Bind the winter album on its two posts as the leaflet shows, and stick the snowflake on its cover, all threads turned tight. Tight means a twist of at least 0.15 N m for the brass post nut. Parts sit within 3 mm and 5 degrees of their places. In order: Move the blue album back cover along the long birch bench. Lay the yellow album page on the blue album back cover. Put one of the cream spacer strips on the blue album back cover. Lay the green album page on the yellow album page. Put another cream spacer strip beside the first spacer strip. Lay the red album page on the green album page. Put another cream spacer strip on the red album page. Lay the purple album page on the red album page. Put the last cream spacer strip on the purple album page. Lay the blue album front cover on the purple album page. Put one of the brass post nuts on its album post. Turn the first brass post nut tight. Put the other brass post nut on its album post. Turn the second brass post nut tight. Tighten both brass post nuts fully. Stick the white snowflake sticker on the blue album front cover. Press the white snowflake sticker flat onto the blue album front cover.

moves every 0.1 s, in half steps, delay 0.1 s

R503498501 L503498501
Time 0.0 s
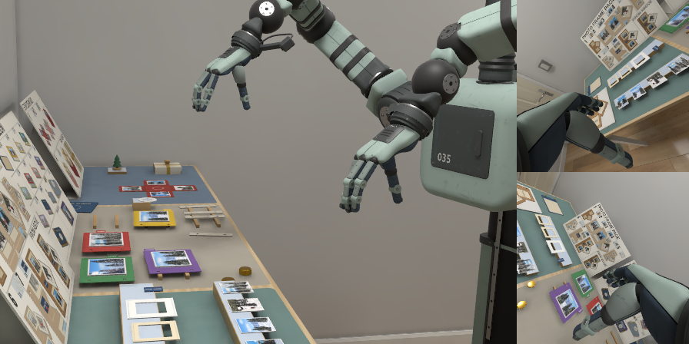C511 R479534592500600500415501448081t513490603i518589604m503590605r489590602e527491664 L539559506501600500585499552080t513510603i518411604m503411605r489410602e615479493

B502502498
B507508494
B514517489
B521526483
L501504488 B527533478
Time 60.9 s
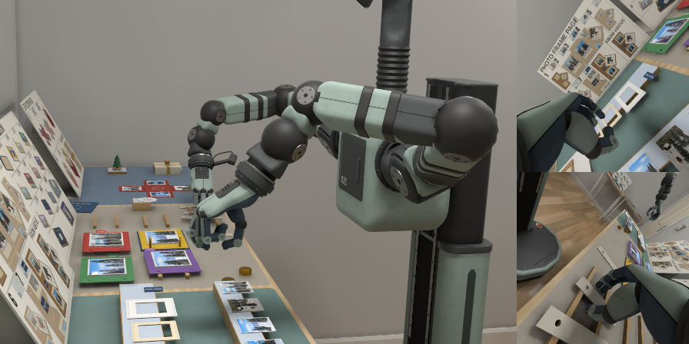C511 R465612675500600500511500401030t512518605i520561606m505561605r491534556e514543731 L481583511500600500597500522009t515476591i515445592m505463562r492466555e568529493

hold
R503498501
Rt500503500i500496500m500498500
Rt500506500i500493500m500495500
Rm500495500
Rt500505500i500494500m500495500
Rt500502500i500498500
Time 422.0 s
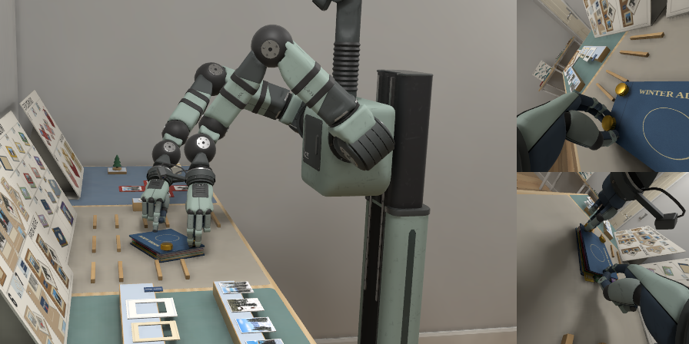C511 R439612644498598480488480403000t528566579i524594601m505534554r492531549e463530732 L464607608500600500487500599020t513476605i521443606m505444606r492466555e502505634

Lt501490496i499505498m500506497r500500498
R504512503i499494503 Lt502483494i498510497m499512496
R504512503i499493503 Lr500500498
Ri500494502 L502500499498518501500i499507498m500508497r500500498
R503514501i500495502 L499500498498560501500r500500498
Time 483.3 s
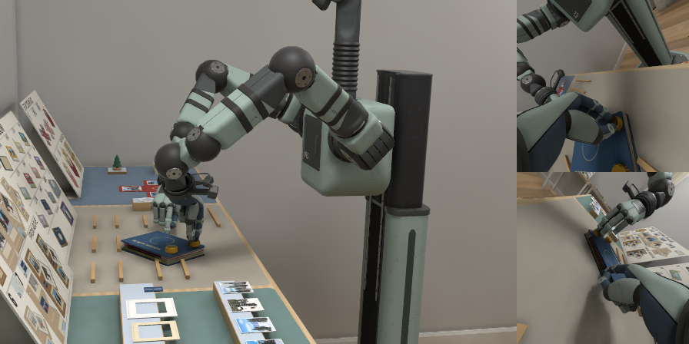C511 R445614642498598482488482402000t528566579i524592602m505534554r492531549e464528729 L463605606498600501490501401004t514467603i520450605m505452604r492464547e515514591

hold
Lm500501500r500500501
Li500500501
L501498502t500502500i500496501m501497500r500501502
L501496502t500510501i501490501m501489501r500501504
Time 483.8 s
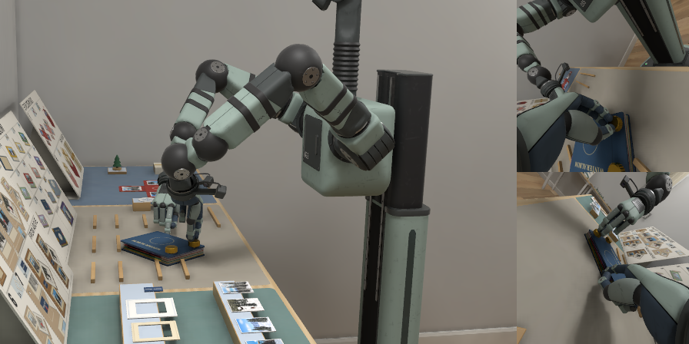C511 R446614642498598482488482402000t528566579i524592602m505534554r492531549e464528729 L463605605498600501491501400002t513468603i520452604m505453604r492464549e515513591

Lt500516501i500486501m500485501r500502506
L502498504500494500500t500514501i500488501m500488501r500501505
L502498504500458500500
L503498501502420499500
L503496501502402499500i500499500
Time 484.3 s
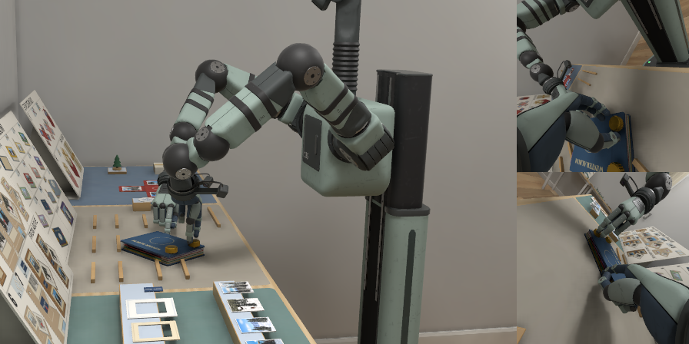C511 R445614642498598482488482402000t528566579i524592602m505534554r492531549e464528729 L463604605498600501511501401032t513483605i520438605m505438605r492466555e520511588

L503498501502398499500
L502498504502398499500
L500498504503398501500
L499498503503398501500
L501498502502396499500
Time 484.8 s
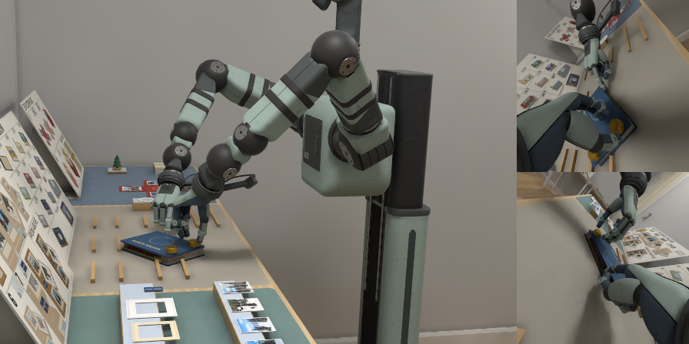C511 R446614642498598482488482402000t528566579i524592602m505534554r492531549e464528729 L463604605499600501586502448034t513484605i520438605m505438605r492466555e533504587

L501498502502398499500
L499498503502402499500e459468564
L499500503502406499500
L501500502502408499500
L502498504502406499500
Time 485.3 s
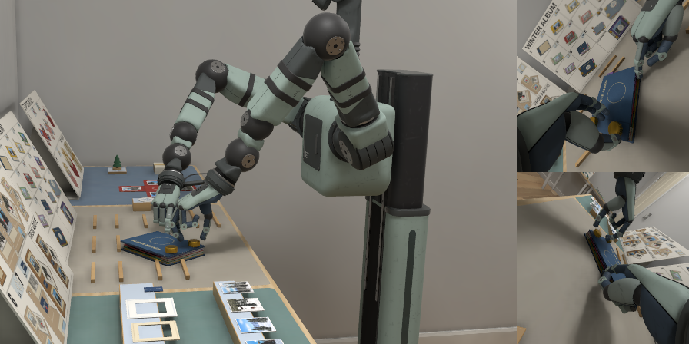C511 R445614642498598482488482402000t528566579i524592602m505534554r492531549e464528729 L463604605499600501594501534034t513484605i520438605m505438605r492466555e522496607

L500498504503404501500
L501500502502400499500
L500500500502398499500
L501498502502396499500
L503498501502396499500
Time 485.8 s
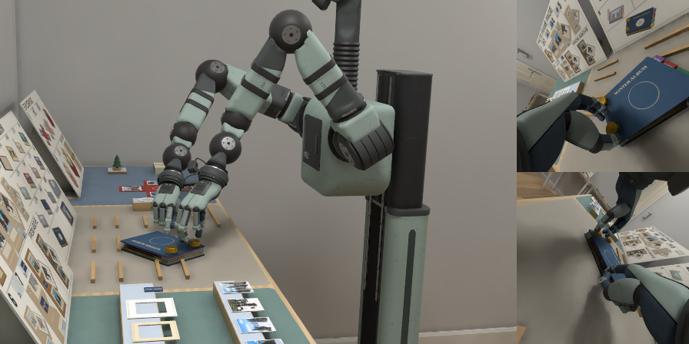C511 R445614642498598482488482402000t528566579i524592602m505534554r492531549e464528729 L463604605499600501533499594034t513484605i520438605m505438605r492466555e508499631

L503500501502420499500
L503500501500458500500
hold
hold
hold
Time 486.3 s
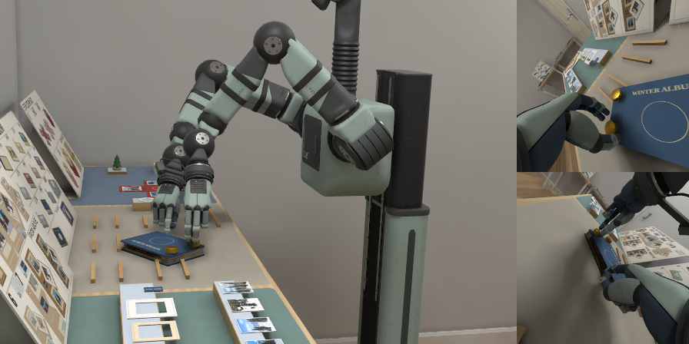C511 R445614642498598482488482402000t528566579i524592602m505534554r492531549e464528729 L463604605498600500487499599034t513484605i520438605m505438605r492466555e504503634

hold
hold
L502498504
hold
L502498504
hold
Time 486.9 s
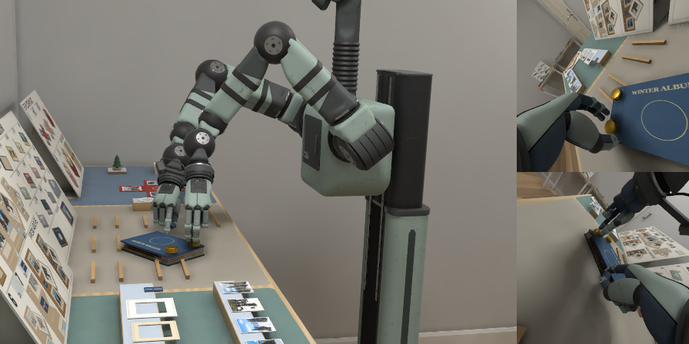C511 R445614642498598482488482402000t528566579i524592602m505534554r492531549e464528729 L463604606499600500487499599034t513484605i520438605m505438605r492466555e504502634

hold
L504506498
L505512497
L508516498501500497500
L508514498
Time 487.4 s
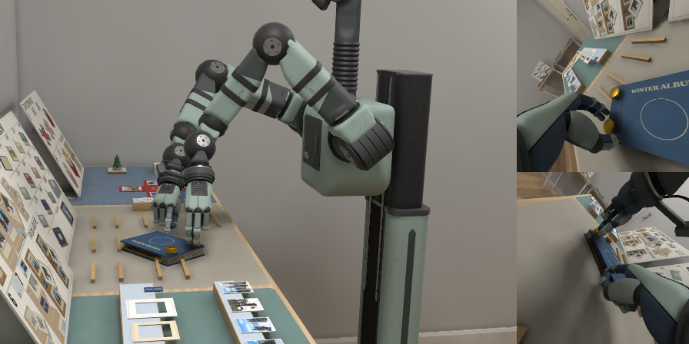C511 R445614642498598482488482402000t528566579i524592602m505534554r492531549e464528729 L464606606499600501487499599034t513484605i520438605m505438605r492466555e503504633

L504508498
hold
L503500501
Lt500498500i500502500m500502500
Lt500494500i500505500m500506500
Lt500491500i500509500m500509500
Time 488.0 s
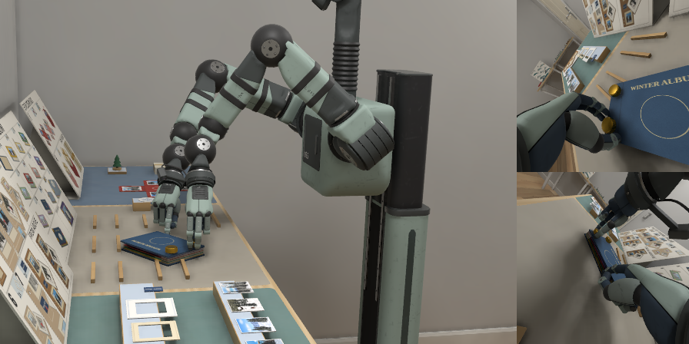C511 R445614642498598482488482402000t528566579i524592602m505534554r492531549e464528729 L464607605500600501487499599030t513482605i520439605m505440606r492466555e502504633

Lt500490500i500511500m500506500
Lt500495500i500506500m500506500
Lt500499499i500501499m500502499
Lt501491497i499504498m500506497r500500499
Lt501483494i499508497m499509496r500500497
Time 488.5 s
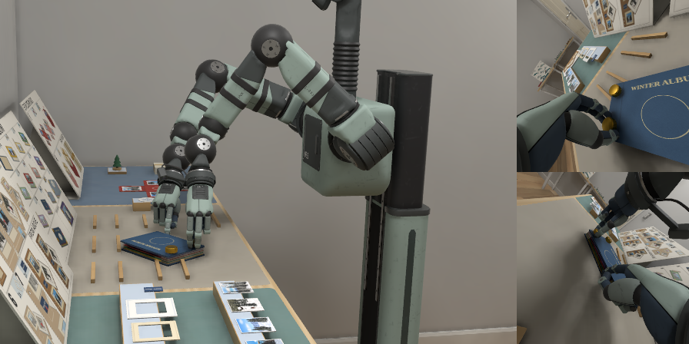C511 R445614642498598482488482402000t528566579i524592602m505534554r492531549e464528729 L464607605500600501487499599020t513478605i520446605m505444606r492466555e502504633

Lt502478492i498510497m499512495
hold
L502500499500502500500i498510497r500500498
L502500499500512500500t501480493r500500498
L502500499500522500500r500500498
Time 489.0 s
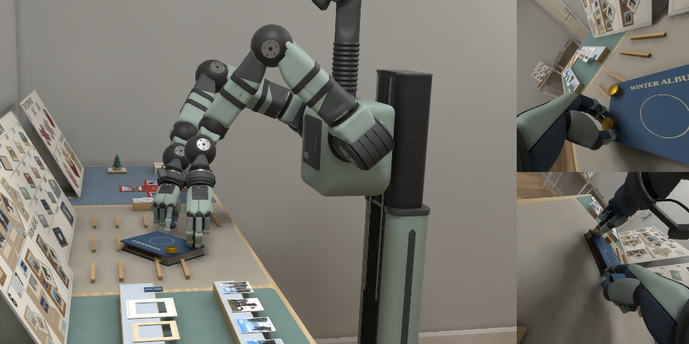C511 R445614642498598482488482402000t528566579i524592602m505534554r492531549e464528729 L464607605500600501491499600018t513476604i520446605m504445605r492466551e502504633

L500500500500526500500e506494490
L501500502501526502500r500500498
L501500502501528502500
L501500502500526500500
L504498500498516501500t500483494i499508498r500499498
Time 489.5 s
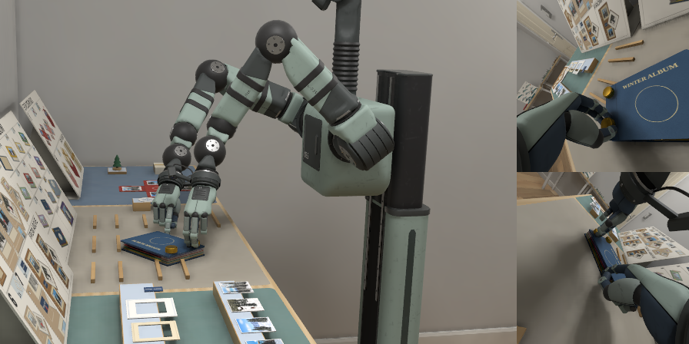C511 R445614642498598482488482402000t528566579i524592602m505534554r492531549e464528729 L464607606500600501515499599009t516471603i519450604m504448604r492466549e505502631

Lm501509497
L504500498t499484494
Lt498482493i498510496m501511495r500499499
Lt497486495i498509497m500510496
Lt497487496i499507498m500509496r500499500
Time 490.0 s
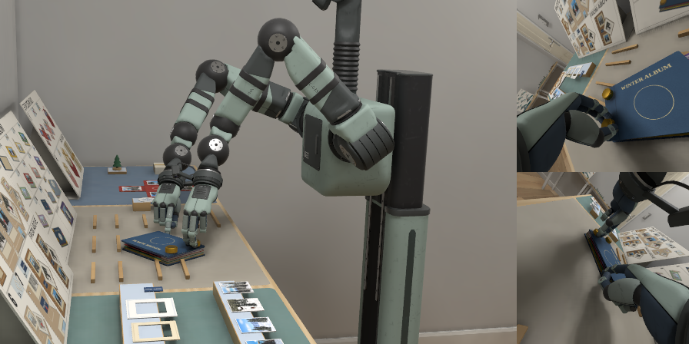C511 R446614643498598482488482402000t528566579i524591602m505534554r492531549e464528729 L463607606499600501517500598011t519471603i520449605m504447606r492465547e506501631

Lt496485496i498508498m500510496
R503500501 L507506501t495482494i497510497m501514494
R503500507 L508506507t492500501i499501501m501505499r500502508
R504498513i499502499 L511506515t493498500i499501500m501505498
R506498517 L511506519t495491497i499505498m501508497r500501505
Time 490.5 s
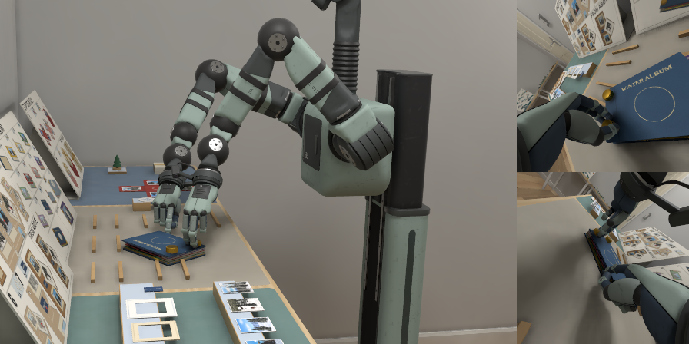C511 R446614644498598482488482402000t528566579i524592602m505534554r492531549e464527730 L464607607499600500517500599014t518473605i520449606m504445606r492466553e506501632

R508498516i500501500 L509504520t497480493i498510496m501513495r500499498
R505500511 Lt499479492i499510496m500513495r500500498
Lt498482493r500500498
Lt497485494m500512495r500500498
Lt496487495i498504499
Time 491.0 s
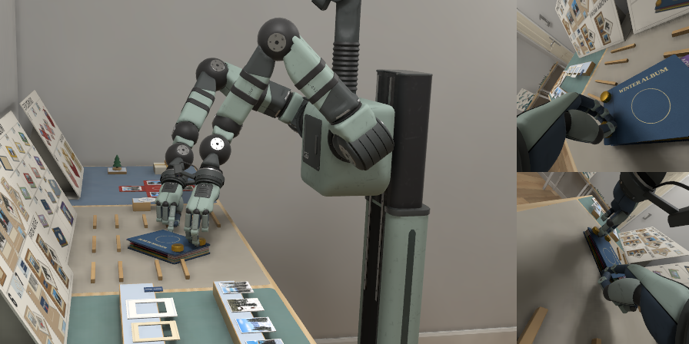C511 R447614646498598482488482402000t528566579i525591603m505534554r492531549e464527732 L465607609499600500517500599005t519467603i520455603m505443607r492466551e506501633

Lt493505502i500495502m501506499r500500504
R502498499 L502498499500500500500t494500500i500497501m500506498
Ri499502499 Lt495493497i500501499m499510496r500500502
Lt496485494i499507498m499513495r500500498
Ri498503499 Lm499513495
Ri498503499 Lr500500498
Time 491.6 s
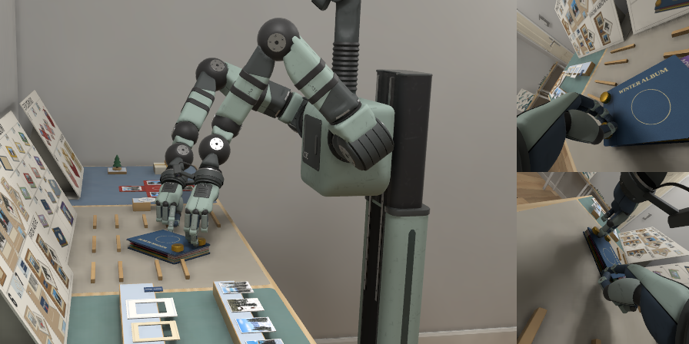C511 R447614646498598482488482402000t528566579i525591602m505534554r492531549e464526732 L464607609499600500517500598005t518468604i519455603m505444606r492466553e506501634

Lr500500498
Lt496491496i500499499m500508496r500500499
Ri499503498 Lt495505500i500490501m500500498r500500502
Lt494515501i501484502m500494499r500500504
L506498499t494517501i501484501m500493499r500500504
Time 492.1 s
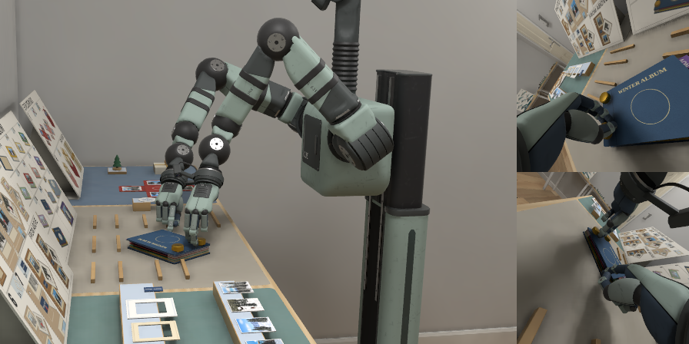C511 R447614646498598482488482402000t528566579i524591602m505534554r492531549e464526732 L464607609499600500518500598008t518468603i519450604m505444605r492466552e506501634

Ri500503499 Li500491500
Ri500502500
Ri501500501
Ri500499501
L511502499
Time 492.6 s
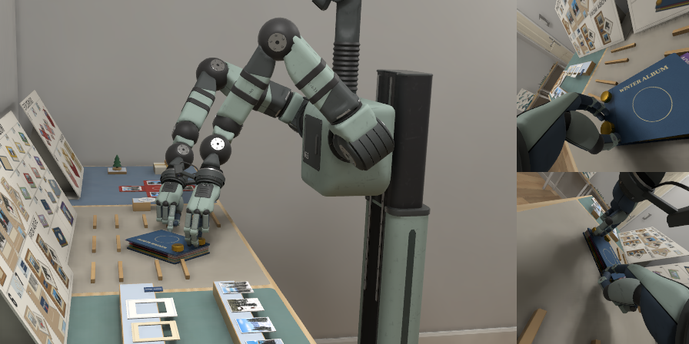C511 R447614646498598482488482402000t528566579i524593602m505534554r492531549e464526732 L465607609499600500517500599033t513484604i520438605m505437605r492466555e506501634

L520502499501496497500
L518502500501470497500
L507500501501444497500
L501500502500454500500
L501500502500480500500
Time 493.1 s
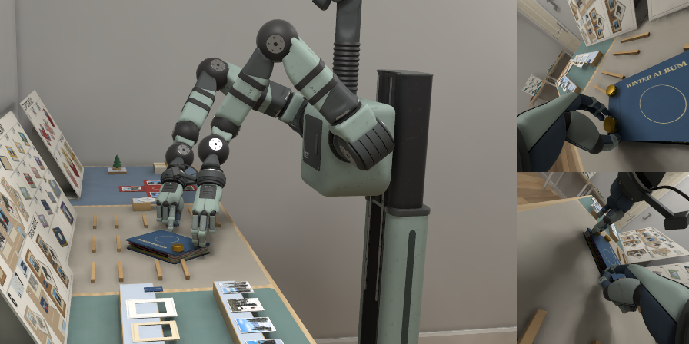C511 R447614646498598482488482402000t528566579i524592602m505534554r492531549e464526732 L467607609501600501492499600033t512484604i520438605m505437605r492466555e503503634

hold
hold
L502500499500500500500
hold
Li501499501
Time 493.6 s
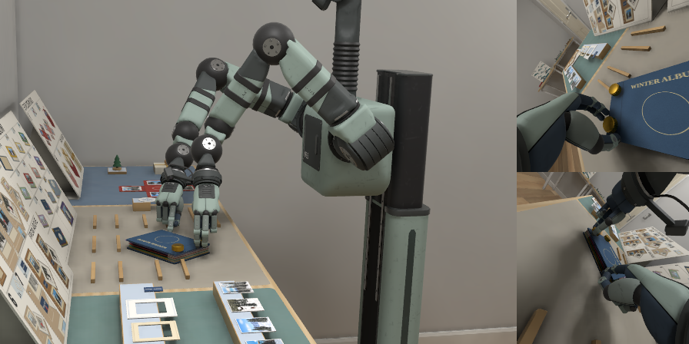C511 R447614646498598482488482402000t528566579i524592602m505534554r492531549e464526732 L467608609501600500488500599033t512484604i520438605m505437605r492466555e503503634

L499500503
L497500504498500501500
hold
hold
L500500500t500499500i500502500m500501500
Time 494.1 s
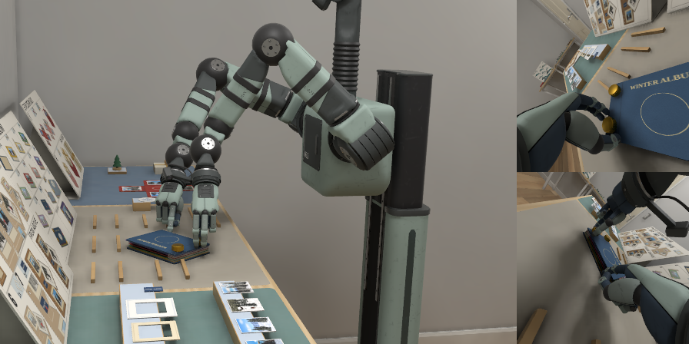C511 R447614646498598482488482402000t528566579i524592602m505534554r492531549e464527732 L467607609500600499488501599034t512484604i520437606m505437605r492466555e503504635

Lt500496500i500506499m500504500
Lt500492500i500510499m500508500
Lt500490500i500511499m500510500
Lt500490500i500504500m500505500
Lt500501500i499500500m500501500
Lt501494498i499503499m500503498r500500499
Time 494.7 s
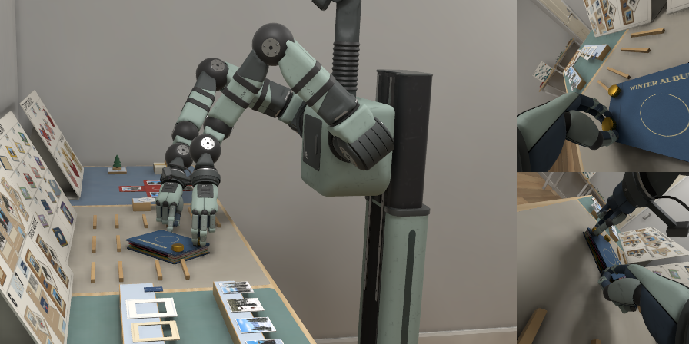C511 R447614646498598482488482402000t528566579i524592602m505534554r492531549e464526732 L466607609500600500488500599020t512478604i520445605m505445605r492466555e503503635

Lt502486496i498507498m500507497r500500497
Lt502480493i498510497m500510496
hold
Lt502480493i499511497m499511496r500500498
L503500501500508500500r500500498
L503500501500516500500r500500498
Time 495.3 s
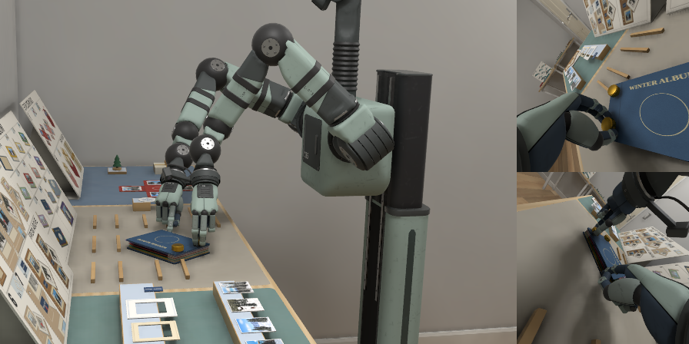C511 R447614646498598482488482402000t528566579i524592602m505534554r492531549e464526732 L466607609500600500490500600017t512476604i520447605m505446605r492466551e503503635

L503500501500522500500
L502500499500522500500m500510496r500500498
L502500499500514500500
hold
Lm500509497r500499498
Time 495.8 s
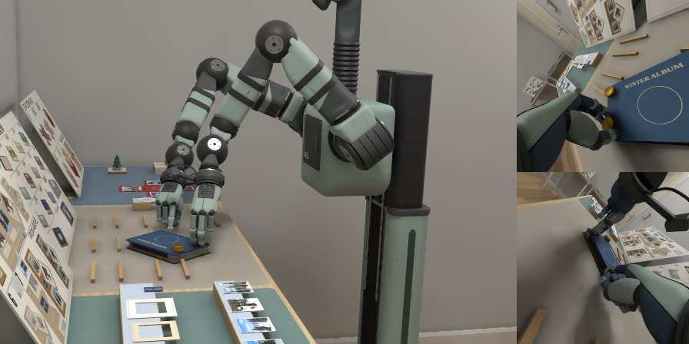C511 R447614646498598482488482402000t528566579i524592602m505534554r492531549e464526732 L467607609500600500504500600017t514476604i520447605m505447605r492466548e504502635

hold
L501500502501502502500
L501500502501510502500t499480493r499499499
L500500500500520500500
L500500500500526500500
L503500501500528500500
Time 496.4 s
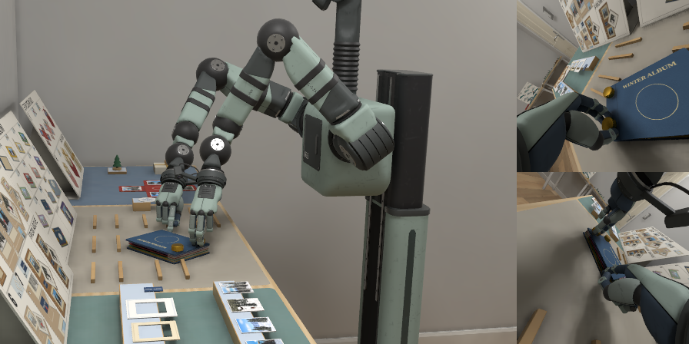C511 R447614646498598482488482402000t528566579i524592602m505534554r492531549e464527732 L466607609500600500516500599011t513473603i520449605m505449605r491464547e506501634

L503500501500522500500t502483494i498510497m500509496
L503498501500514500500
L503498501500510500500t503483494
L502500499500508500500
L502500499500508500500i498511496
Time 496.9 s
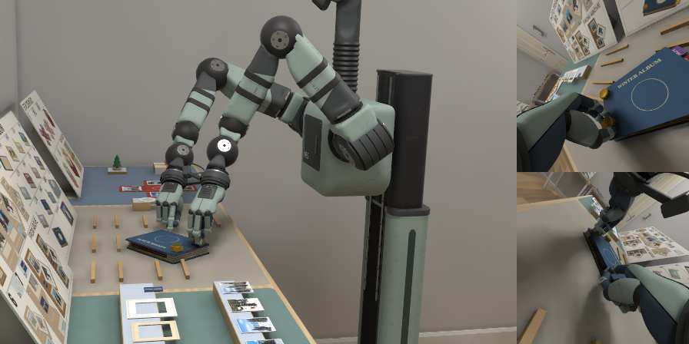C511 R447614646498598482488482402000t528566579i524592602m505534554r492531549e464526732 L467607609500600500529500596010t513472603i520449605m505449604r491464547e507499633

L503500501500510500500m500509496
L501500502500516500500t501482493
L501500502500522500500
L501500502500516500500t501481493
hold
